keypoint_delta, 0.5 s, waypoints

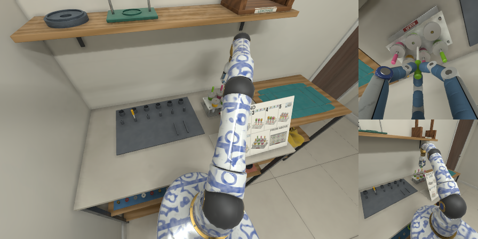R 288 522 719, 5 99 16, -69 -9 71, 8, tips 0 -11 146, 9 5 146, -13 7 146. Base. Head -14 50. Camera 763, 0 77 64, 100 0 0

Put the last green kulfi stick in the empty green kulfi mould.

R516508503496500506507502495t500507497i491494494m509495495
